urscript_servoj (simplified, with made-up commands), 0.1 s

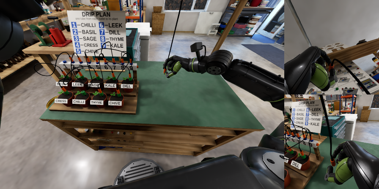R joints 64 77 -52 125 71 -46 73, 482 -214 209, 23 64 -73, 97 -15 17, 13, tips 17 27 107, 17 66 107, 6 43 74, -10 40 66, -21 40 59. L joints 126 -3 -90 57 -20 -26 133, 557 -211 671, 70 -71 -1, 0 1 -100, 2, tips 19 -34 106, 18 -56 108, 7 -45 63, -10 -43 56, -21 -41 51. Torso joints 376. Base. Camera 100 -19 494, 65 -14 -74, -21 -98 0
right: servoj([1.1143, 1.3425, -0.9065, 2.1813, 1.2331, -0.7977, 1.2807])
right: rq_move(220)
right: set_thumb([0.017, 0.027, 0.107])
right: set_index([0.017, 0.066, 0.107])
right: set_middle([0.006, 0.043, 0.074])
right: set_ring([-0.010, 0.040, 0.066])
right: set_little([-0.021, 0.040, 0.059])
left: servoj([2.2024, -0.0470, -1.5665, 0.9927, -0.3521, -0.4463, 2.3230])
left: rq_move(250)
left: set_thumb([0.019, -0.034, 0.106])
left: set_index([0.018, -0.056, 0.108])
left: set_middle([0.007, -0.045, 0.063])
left: set_ring([-0.010, -0.043, 0.056])
left: set_little([-0.021, -0.041, 0.051])
set_torso([0.376])
set_base([0.000, 0.000, 0.0000])

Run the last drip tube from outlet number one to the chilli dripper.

right: rq_move(231)
right: set_thumb([0.017, 0.029, 0.107])
right: set_index([0.017, 0.061, 0.107])
right: set_little([-0.022, 0.040, 0.058])
left: servoj([2.2029, -0.0468, -1.5669, 0.9929, -0.3510, -0.4464, 2.3226])
left: rq_move(255)
left: set_thumb([0.019, -0.040, 0.103])
left: set_index([0.020, -0.047, 0.102])
left: set_middle([0.006, -0.045, 0.064])
set_base([0.000, 0.000, 0.0001])
